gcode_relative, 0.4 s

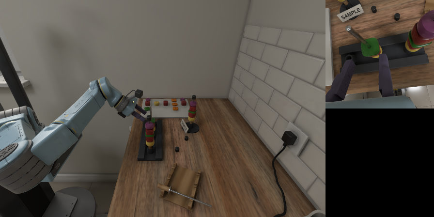R 584 8 127, 75 0 -67, 0 -100 0, 44. Camera 669 -560 503, 0 87 -50, 100 0 1

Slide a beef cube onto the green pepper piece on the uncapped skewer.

G91 G1 X0.1 Y58.1 Z-2.9 A0.0 B0.0 C0.0 S40.1
